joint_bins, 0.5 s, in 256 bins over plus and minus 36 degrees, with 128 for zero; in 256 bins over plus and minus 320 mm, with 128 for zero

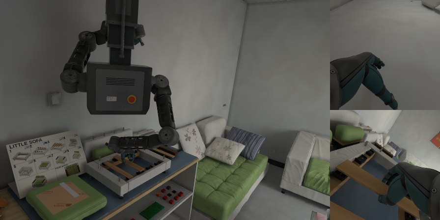R joints -42 8 -52 108 -70 -94 114, 108 -91 134, 8 -12 -99, 55 -82 14, 32, tips 15 23 124, 24 70 125, 6 70 125, -10 43 56. L joints 133 -8 -84 68 57 -89 20, 529 -138 911, 67 51 -54, -71 65 -27, 96, tips 15 12 123, 21 -106 124, 4 -106 125, -13 -107 122. Torso joints 585. Base. Camera -1219 129 864, 92 -31 -25, -30 -95 9

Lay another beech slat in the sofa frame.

128 129 132 127 139 137 129 45 128 128 128 128 128 128 128 128 128 128 128 128 128 128 128 128 128 128 128 255 128 128 128 128 128 128 128 128 128 128 128 128 128 128 128 128
